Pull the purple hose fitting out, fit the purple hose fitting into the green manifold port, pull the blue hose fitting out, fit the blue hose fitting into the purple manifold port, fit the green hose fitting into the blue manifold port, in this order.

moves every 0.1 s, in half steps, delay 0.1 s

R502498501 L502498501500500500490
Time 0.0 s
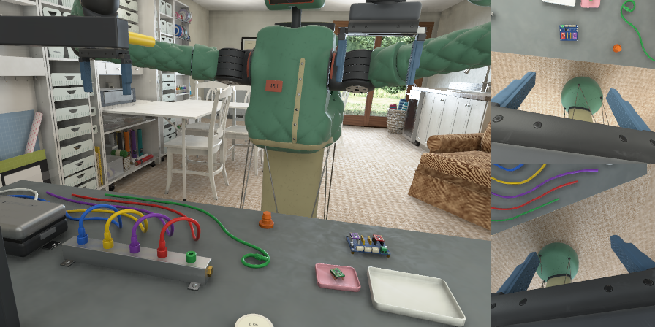C516 R413516453500600500405500532110e353479563 L559502401500600500405500532110e679466436

L472510491499504502500
L426528475495510504479
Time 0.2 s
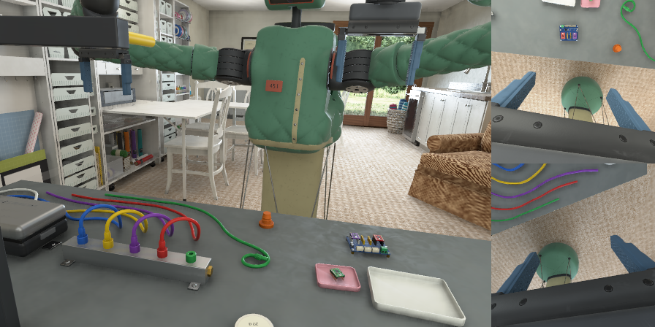C516 R413516453500600500405500532110e352479563 L557503400500600500406500533100e677466435

L395542464492514504500
R499498502 L390544463492514504490e404504444
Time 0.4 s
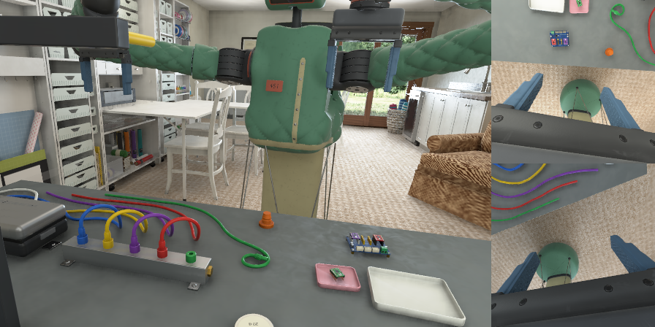C516 R413516453500600500405500532110e353479562 L545508396498600497408500538089e668467428

L392544465491514506500e404506449
L392542465491514506490e402516450
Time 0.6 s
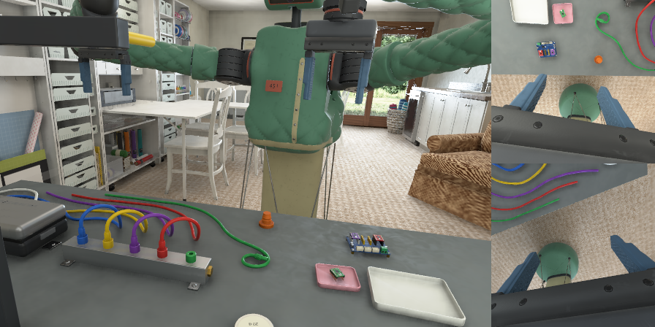C516 R413516453500600500405500532110e352479563 L533513392497600495410499543079e658466423

R505496504 L392542465491514506500e396520453
L391544462491514506490e397520458
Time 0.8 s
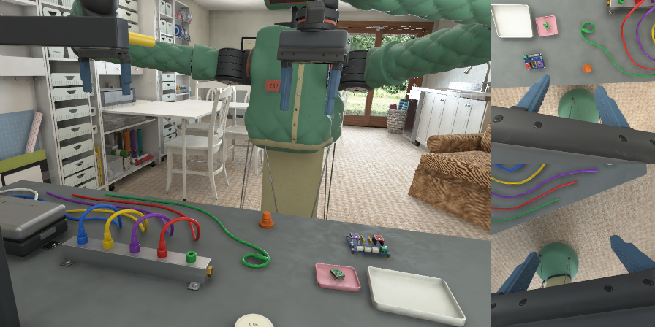C516 R413516453500600500405500532110e352479563 L521518388495600492412499548069e648468419

L390544461491514506500e394524461
L390544461492514507489e392528465
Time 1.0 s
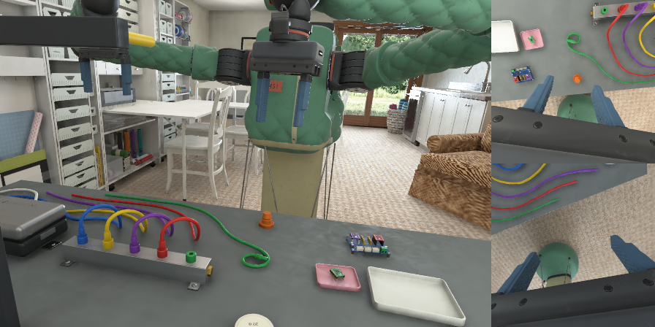C516 R413516453500600500405500532110e353479563 L506524382492599489416499554049e637470415

L389544462491514508500e395532470
L390544463490514507490e392532475
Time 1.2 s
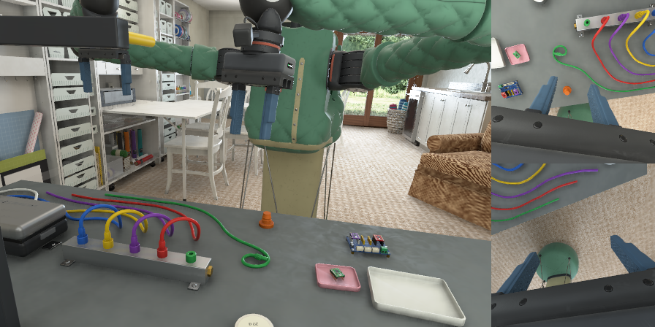C516 R413516453500600500405500532110e353479563 L497528379490599488418499557048e627472412

L390544463491514506500e388530479
L391542462491514506490
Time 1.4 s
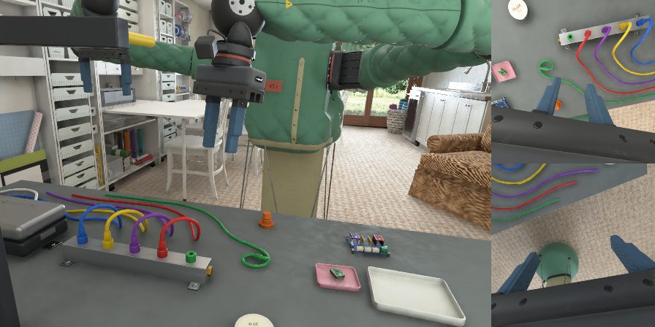C516 R413516453500600500405500532110e353479563 L485533375488598486421499561038e616475409

L396548463491514506500
L405556464491514506500
